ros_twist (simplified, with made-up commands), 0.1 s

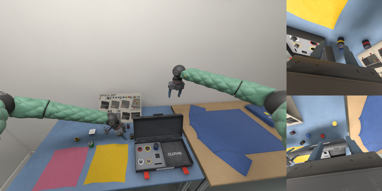R 880 -230 354, 0 0 -100, 12 -99 0, 69. L 679 158 108, 8 -36 -93, 97 23 -1, 58. Base. Camera 155 3 836, 83 2 -56, 2 -100 0

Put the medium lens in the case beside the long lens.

right_twist: {linear: {x: 0.007, y: -0.002, z: -0.006}, angular: {x: 0.00, y: 0.00, z: 0.00}}
right_gripper: {position: 0.069}
left_twist: {linear: {x: 0.122, y: -0.044, z: -0.040}, angular: {x: -0.14, y: -0.01, z: -0.52}}
left_gripper: {position: 0.058}
cmd_vel: {linear: {x: 0.000, y: 0.000}, angular: {z: 0.00}}
